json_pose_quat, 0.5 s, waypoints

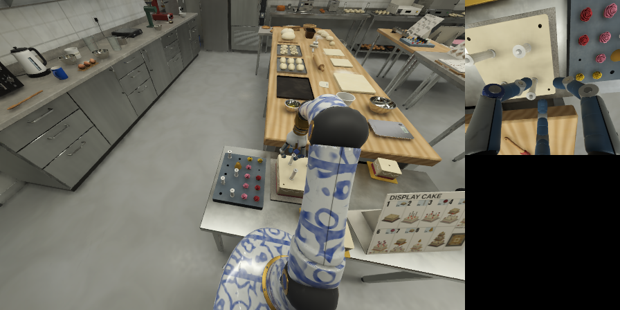R 571 -20 205, 0 0 -100, 60 80 0, 40, tips 0 -28 147, 25 14 147, -24 14 147. Base. Camera 16 165 800, 64 12 -76, 18 -98 0
{"arm": {"position": [0.571, -0.020, 0.205], "rotation": [0.001, -0.318, -0.948, 0.002], "gripper": 0.040, "thumb": [0.000, -0.028, 0.147], "index": [0.025, 0.014, 0.147], "middle": [-0.024, 0.014, 0.147]}, "base": [0.000, 0.000, 0.000]}

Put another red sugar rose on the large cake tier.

{"arm": {"position": [0.511, 0.111, 0.084], "rotation": [0.002, -0.226, -0.974, 0.001], "index": [0.024, 0.014, 0.147]}}
